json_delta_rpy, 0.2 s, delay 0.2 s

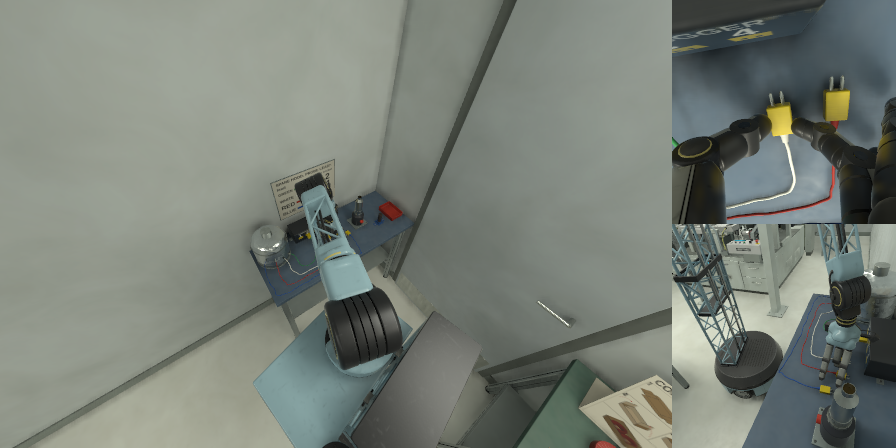R 667 -492 29, 6 -2 -100, -42 -91 0, 19, tips 0 -25 175, 30 108 170, 0 18 177, -30 108 170. Camera -5 146 1221, 45 -48 -75, -72 -69 0

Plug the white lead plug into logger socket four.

{"arm": {"position": {"x": 15.4, "y": 5.2, "z": 4.6}, "rotation": {"roll": 0.0, "pitch": -0.2, "yaw": 0.1}, "grip": 0.03}}
